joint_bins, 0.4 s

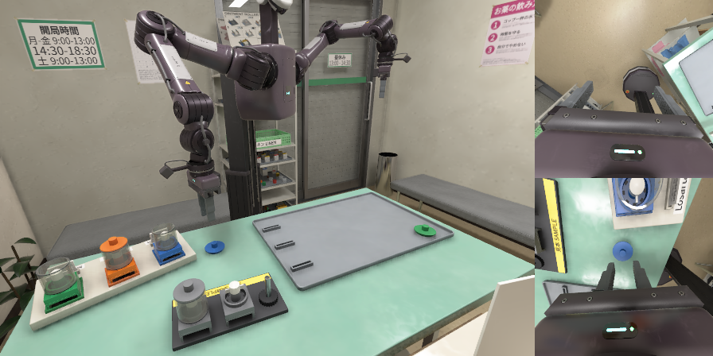R joints 61 140 -107 120 -48 3 8, 60 -543 118, 0 0 -100, -85 52 0, 32. L joints 145 42 -137 99 -80 37 134, 484 286 375, 0 0 -100, 0 -100 0, 110. Torso joints 840. Base. Camera 465 -1060 452, -37 86 -35, 93 38 -5

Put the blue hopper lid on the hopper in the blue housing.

137 106 100 116 148 114 130 75 128 128 128 128 128 128 127 255 128 128 128 128
